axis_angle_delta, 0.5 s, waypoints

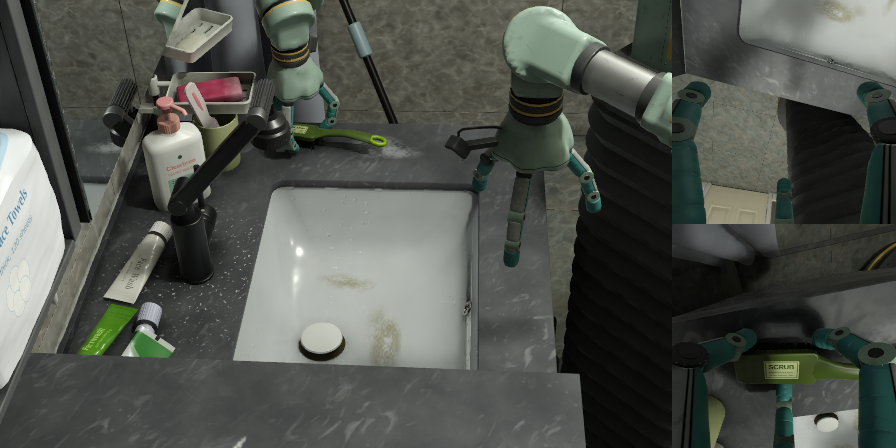R 384 -574 839, -6 -4 -100, -7 100 -3, 61, tips 0 -38 147, 34 20 146, -33 19 147. L 452 -6 1046, 0 0 -100, 0 -100 0, 142, tips 0 82 147, 71 -41 147, -71 -41 147. Camera 1240 669 1909, -45 -61 -65, -77 63 -6

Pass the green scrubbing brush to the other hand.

right position: 0.0 0.0 0.0; gripper: 4.3; thumb: 0.0 1.0 0.0; index: -0.7 -0.4 0.0; middle: 0.9 -0.6 0.0
left position: 0.0 0.0 0.0
